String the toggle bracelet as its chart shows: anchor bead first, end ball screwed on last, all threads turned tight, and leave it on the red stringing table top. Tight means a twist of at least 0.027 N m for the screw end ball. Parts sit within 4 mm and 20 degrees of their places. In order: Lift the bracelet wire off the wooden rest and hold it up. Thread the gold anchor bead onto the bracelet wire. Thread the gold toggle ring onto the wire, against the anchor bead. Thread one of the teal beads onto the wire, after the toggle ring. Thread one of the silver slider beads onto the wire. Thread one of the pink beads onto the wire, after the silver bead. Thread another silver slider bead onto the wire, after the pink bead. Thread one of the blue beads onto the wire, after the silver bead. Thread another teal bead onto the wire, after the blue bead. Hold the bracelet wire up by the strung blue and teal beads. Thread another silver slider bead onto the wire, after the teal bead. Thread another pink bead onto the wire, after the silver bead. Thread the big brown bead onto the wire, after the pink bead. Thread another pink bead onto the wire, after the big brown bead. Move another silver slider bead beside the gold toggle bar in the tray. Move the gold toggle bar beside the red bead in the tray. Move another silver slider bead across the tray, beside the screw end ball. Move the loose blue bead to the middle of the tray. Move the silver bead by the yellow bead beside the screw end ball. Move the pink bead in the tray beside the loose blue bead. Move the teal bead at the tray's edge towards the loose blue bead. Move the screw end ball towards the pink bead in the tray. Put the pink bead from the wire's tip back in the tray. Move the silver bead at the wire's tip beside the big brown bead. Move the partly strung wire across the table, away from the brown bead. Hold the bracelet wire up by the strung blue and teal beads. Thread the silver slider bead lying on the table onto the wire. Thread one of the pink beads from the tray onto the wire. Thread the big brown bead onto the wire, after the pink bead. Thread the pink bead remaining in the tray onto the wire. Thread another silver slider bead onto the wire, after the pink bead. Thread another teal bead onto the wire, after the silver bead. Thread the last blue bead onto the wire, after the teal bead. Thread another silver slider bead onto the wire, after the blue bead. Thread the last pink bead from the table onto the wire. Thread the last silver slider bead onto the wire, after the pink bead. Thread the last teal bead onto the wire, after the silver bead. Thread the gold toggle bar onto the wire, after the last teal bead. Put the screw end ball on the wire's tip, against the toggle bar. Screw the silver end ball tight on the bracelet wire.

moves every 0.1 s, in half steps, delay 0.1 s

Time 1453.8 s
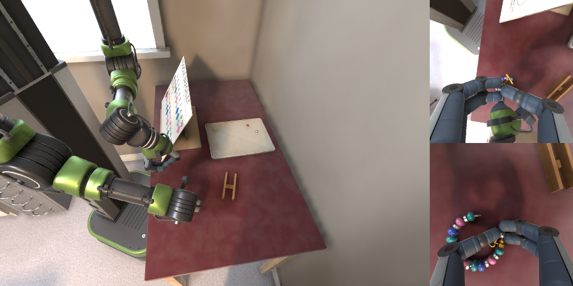C550 R480682326530590532593480469001t500491630i512506630m488511631e401595313 L458648344500600500595500530000t500508629i512493631m488495630e416598421

Ri500499499m500495498
hold
Rt500502500
hold
hold
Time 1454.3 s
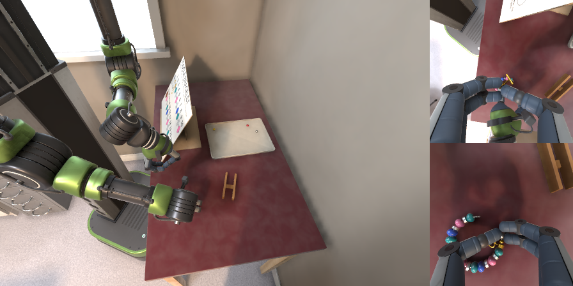C550 R481682326530590532593480469000t500492628i512505629m488510631e401595313 L458648344500600500595500530000t500508629i512493631m488495630e416598421

hold
hold
hold
hold
hold
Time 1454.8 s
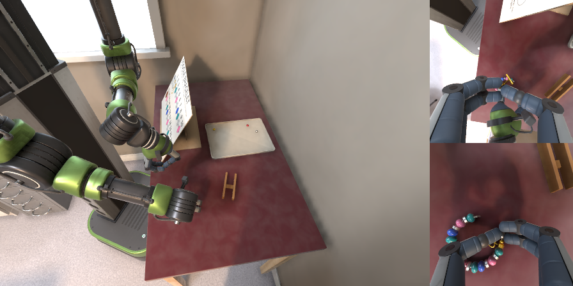C550 R481682326530590532593480469000t500492629i512505629m488510631e401595313 L458648344500600500595500530000t500508629i512493631m488495630e416598421

R497500500
hold
hold
hold
hold
